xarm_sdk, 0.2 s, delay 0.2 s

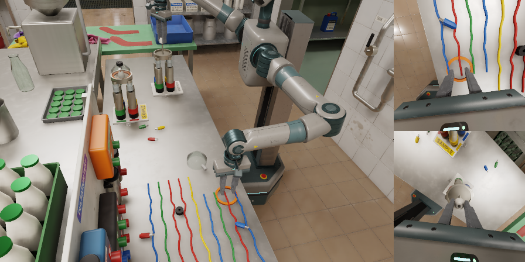R 577 -141 324, 0 0 -100, 62 -78 0, 31. L 320 711 36, 0 0 -100, 99 14 0, 34. Base. Camera 531 1359 888, -9 -77 -64, -100 9 4
right.set_servo_cartesian([576.7, -141.1, 324.3, 180.0, 0.1, 38.4])
right.set_gripper_position(205)
left.set_servo_cartesian([320.1, 710.7, 36.0, -179.9, -0.3, 98.2])
left.set_gripper_position(226)
base.move(0.0, 0.0, 0.0)

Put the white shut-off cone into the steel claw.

right.set_servo_cartesian([576.8, -141.0, 294.4, 180.0, 0.0, 38.4])
right.set_gripper_position(174)
left.set_servo_cartesian([320.0, 710.7, 36.0, -179.9, -0.4, 98.2])
